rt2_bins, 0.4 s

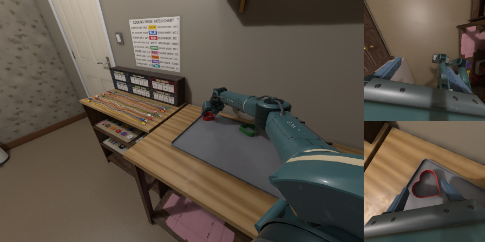R 644 -588 45, 50 -20 -84, -39 -92 -1, 80. L 332 434 296, 0 0 -100, 0 -100 0, 110. Base. Head -32 33. Camera 105 -47 474, 71 -44 -55, -53 -85 0

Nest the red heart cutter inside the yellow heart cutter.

0 128 128 118 128 128 128 69 128 128 128 128 128 128 0 128 128 128 128 128
